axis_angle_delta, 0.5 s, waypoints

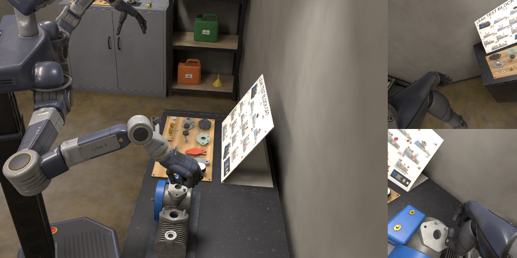R 422 -527 157, 7 -2 -100, 92 -39 7, 7, tips 17 31 106, 18 63 108, 7 43 74, -10 40 65, -22 39 59. L 422 298 359, 0 0 -100, -100 0 0, 96, tips 15 12 123, 21 -106 124, 4 -106 125, -13 -107 122, -28 -104 102. Base. Camera 155 -1294 887, 29 79 -55, 95 -32 4

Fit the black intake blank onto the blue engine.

right position: 0.0 0.0 -0.1; gripper: 3.5; thumb: 0.1 -1.9 1.7; index: 0.1 2.5 1.8; middle: -0.2 1.4 3.5; ring: 0.0 0.1 0.1; little: 0.0 0.0 0.0
left position: 0.0 0.0 0.0
base: 0.0 0.0 0.0
